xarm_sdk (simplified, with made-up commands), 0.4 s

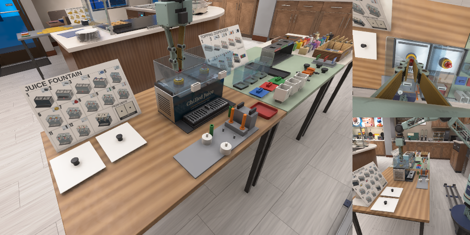R 876 -417 263, -1 0 -100, -42 -91 0, 13. Base. Camera 518 269 558, 39 -69 -61, -89 -45 -6
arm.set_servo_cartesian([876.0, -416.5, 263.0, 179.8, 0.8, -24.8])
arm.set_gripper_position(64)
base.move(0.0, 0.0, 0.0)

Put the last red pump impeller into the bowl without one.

arm.set_servo_cartesian([877.0, -416.6, 255.0, 180.0, 0.0, -24.8])
arm.set_gripper_position(32)
base.move(0.1, 0.0, 0.0)
